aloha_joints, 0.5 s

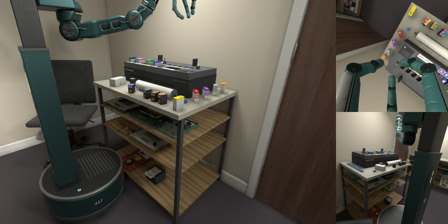R joints 36 94 60 -32 -99 -152, 529 -420 1220, 22 -29 -93, -10 94 -31, 42, tips 0 -29 152, 26 15 152, -26 15 152. Torso joints 501. Base. Camera -183 -1149 1107, 58 71 -38, 78 -63 2
[0.634, 1.637, 1.052, -0.563, -1.735, -2.654, 0.29, 0.000, -0.029, 0.152, 0.026, 0.015, 0.152, -0.026, 0.015, 0.152, 0.501, 0.000, 0.000, 0.000]

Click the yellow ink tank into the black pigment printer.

[0.771, 1.443, 1.033, -0.574, -1.771, -2.503, 0.29, 0.000, -0.029, 0.152, 0.026, 0.015, 0.152, -0.026, 0.015, 0.152, 0.501, 0.000, 0.000, 0.000]
